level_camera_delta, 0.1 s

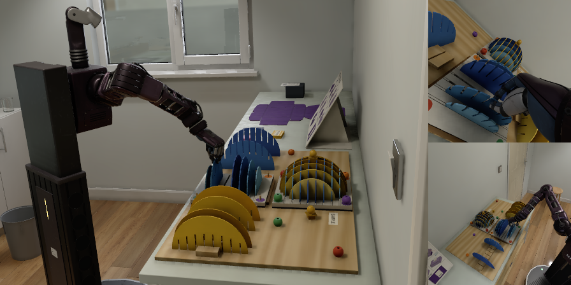R -29 561 1586, -4 100 -1, 95 4 -32, 0, tips 18 33 104, 19 43 104, 5 33 54, -8 32 49, -18 32 46. Base. Camera 683, -2 30 95, 100 6 0

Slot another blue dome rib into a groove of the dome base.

R500504499500500500500t500509497i498491496m500500500r500500500l500500500 B500500500
